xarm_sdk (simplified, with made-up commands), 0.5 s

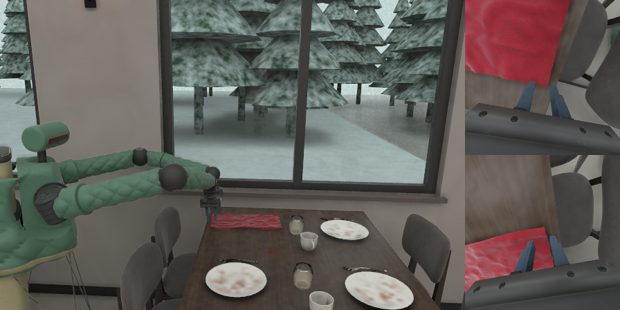R 844 -237 54, 5 -3 -100, -84 55 -6, 31. L 933 -106 55, 4 -3 -100, -84 54 -5, 31. Camera -31 -1874 843, 51 83 -23, 85 -52 1
right.set_servo_cartesian([843.5, -236.8, 54.4, -176.5, 0.3, -123.1])
right.set_gripper_position(239)
left.set_servo_cartesian([932.9, -106.0, 55.0, -177.1, 0.0, -123.0])
left.set_gripper_position(239)

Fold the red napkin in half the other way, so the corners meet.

right.set_servo_cartesian([845.2, -239.1, 13.0, -176.3, 0.1, -123.1])
left.set_servo_cartesian([932.4, -104.0, 14.1, -175.8, -0.1, -122.9])
